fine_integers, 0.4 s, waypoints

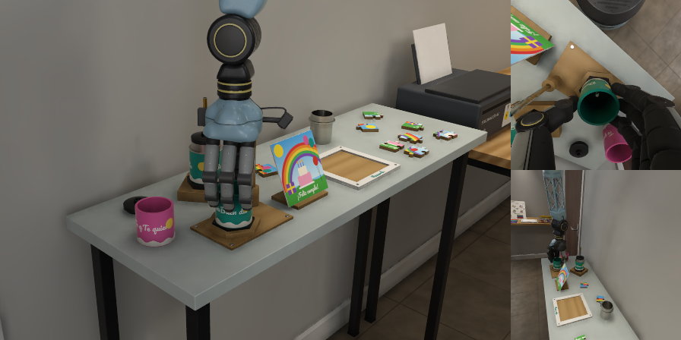R 652 -134 927, -1 6 -100, 0 100 6, 62, tips 0 -40 176, 30 34 178, 0 45 178, -30 32 178. Camera 481 843 1398, 12 -91 -40, -99 -14 2
65232,-13356,92669,-61,-31318,-922,6156,0,-3984,17578,3034,3380,17799,0,4501,17828,-3034,3183,17757

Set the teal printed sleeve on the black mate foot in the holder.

65251,-13363,92769,-61,-31321,-940,7244,0,-4675,17594,3034,4188,17817,0,5145,17837,-3034,3977,17770
